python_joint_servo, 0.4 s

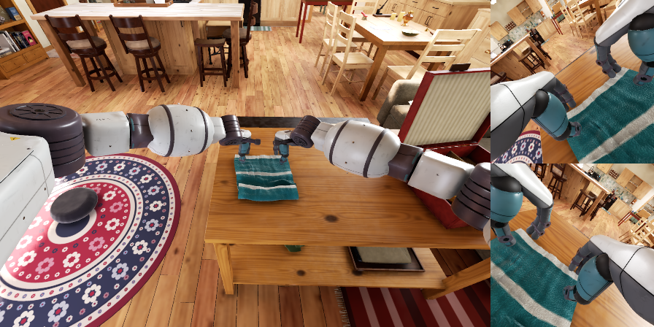R joints 88 38 -82 82 46 -48 46, 872 -155 818, 3 4 -100, 98 18 3, 38, tips 21 29 153, 30 87 154, 6 87 154. L joints 103 24 -107 77 48 -44 67, 878 3 819, 3 -4 -100, -98 19 -3, 37, tips 22 -30 153, 30 -87 155, 6 -87 154. Torso joints 483. Base. Head 0 45. Camera 195 0 1449, 71 0 -71, 0 -100 0
right.servo_j([1.533, 0.670, -1.437, 1.432, 0.800, -0.836, 0.806])
right.gripper.move(0.038)
right.move_thumb(0.021, 0.029, 0.153)
right.move_index(0.030, 0.087, 0.154)
right.move_middle(0.006, 0.087, 0.154)
left.servo_j([1.800, 0.414, -1.864, 1.351, 0.834, -0.766, 1.178])
left.gripper.move(0.037)
left.move_thumb(0.022, -0.030, 0.153)
left.move_index(0.030, -0.087, 0.155)
left.move_middle(0.006, -0.087, 0.154)
torso.move(0.483)
base.move(0.000, 0.000, 0.000)
head.move(-0.002, 0.785)

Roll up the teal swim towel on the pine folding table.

right.servo_j([1.527, 0.666, -1.437, 1.432, 0.789, -0.837, 0.815])
right.move_thumb(0.022, 0.029, 0.154)
left.servo_j([1.793, 0.422, -1.864, 1.365, 0.818, -0.769, 1.190])
left.gripper.move(0.038)
left.move_thumb(0.022, -0.029, 0.153)
left.move_middle(0.006, -0.088, 0.154)
